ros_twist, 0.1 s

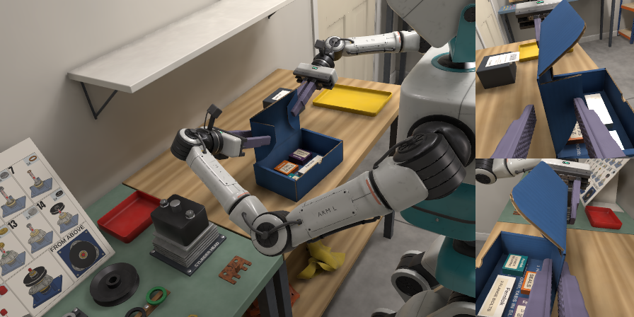R 520 -88 160, 10 90 -42, 99 -10 0, 8. L 535 77 158, -11 -90 -42, -99 12 0, 52. Base. Camera -83 849 761, 56 -61 -56, -79 -59 -15

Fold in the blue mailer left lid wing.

right_twist: {linear: {x: 0.001, y: 0.002, z: -0.003}, angular: {x: 0.00, y: 0.00, z: 0.00}}
right_gripper: {position: 0.000}
left_twist: {linear: {x: 0.011, y: -0.050, z: -0.001}, angular: {x: 0.05, y: 0.01, z: 0.04}}
left_gripper: {position: 0.012}
cmd_vel: {linear: {x: 0.000, y: 0.000}, angular: {z: 0.00}}
